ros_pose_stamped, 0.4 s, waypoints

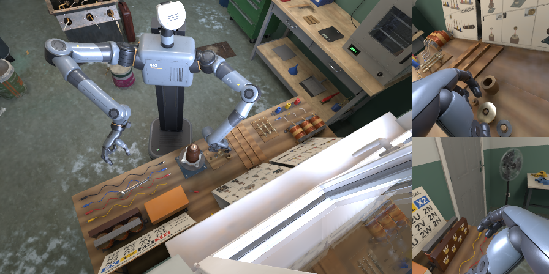R 578 -214 324, 55 34 -76, 52 -86 0, 72, tips 17 2 124, 28 91 125, 6 91 124, -13 40 66. L 410 352 33, 13 1 -99, 10 -99 0, 28, tips 17 -16 108, 27 -76 109, 6 -43 74, -13 -41 66. Base. Camera 987 66 1344, -46 13 -88, 4 99 12
right_pose: {position: {x: 0.5779, y: -0.2139, z: 0.3243}, orientation: {x: -0.905, y: -0.252, z: -0.330, w: 0.094}}
right_gripper: {position: 0.0718}
right_thumb: {thumb_x: 0.0165, thumb_y: 0.0024, thumb_z: 0.1237}
right_index: {index_x: 0.0276, index_y: 0.0906, index_z: 0.1246}
right_middle: {middle_x: 0.0056, middle_y: 0.0907, middle_z: 0.1243}
right_ring: {ring_x: -0.0131, ring_y: 0.0403, ring_z: 0.0664}
left_pose: {position: {x: 0.4097, y: 0.3521, z: 0.0332}, orientation: {x: -0.997, y: -0.051, z: -0.065, w: 0.003}}
left_gripper: {position: 0.0278}
left_thumb: {thumb_x: 0.0173, thumb_y: -0.0157, thumb_z: 0.1081}
left_index: {index_x: 0.0267, index_y: -0.0764, index_z: 0.1094}
left_middle: {middle_x: 0.0056, middle_y: -0.0435, middle_z: 0.0744}
left_ring: {ring_x: -0.0131, ring_y: -0.0405, ring_z: 0.0664}
base: {forward: 0.0000, left: 0.0000, turn_left: 0.000}

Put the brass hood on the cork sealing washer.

right_pose: {position: {x: 0.5779, y: -0.2138, z: 0.3243}, orientation: {x: -0.905, y: -0.252, z: -0.330, w: 0.094}}
right_gripper: {position: 0.0709}
right_thumb: {thumb_x: 0.0166, thumb_y: 0.0027, thumb_z: 0.1237}
right_index: {index_x: 0.0272, index_y: 0.0905, index_z: 0.1245}
right_middle: {middle_x: 0.0056, middle_y: 0.0909, middle_z: 0.1244}
right_ring: {ring_x: -0.0133, ring_y: 0.0402, ring_z: 0.0665}
left_pose: {position: {x: 0.4105, y: 0.3568, z: 0.0131}, orientation: {x: -0.996, y: -0.051, z: -0.069, w: 0.005}}
left_gripper: {position: 0.0279}
left_thumb: {thumb_x: 0.0174, thumb_y: -0.0155, thumb_z: 0.1081}
left_index: {index_x: 0.0266, index_y: -0.0765, index_z: 0.1094}
left_middle: {middle_x: 0.0056, middle_y: -0.0435, middle_z: 0.0739}
left_ring: {ring_x: -0.0133, ring_y: -0.0403, ring_z: 0.0657}
base: {forward: 0.0002, left: 0.0000, turn_left: 0.000}
